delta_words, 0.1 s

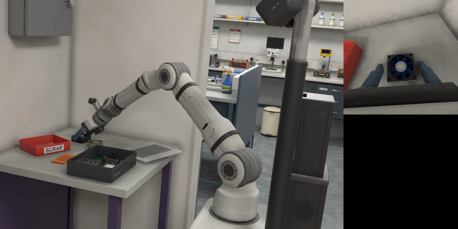R -355 517 1836, -62 70 35, 49 -1 87, 78. Camera 544, 2 21 98, 100 -8 0

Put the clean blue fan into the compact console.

R right 0 tipaway 0 close 40
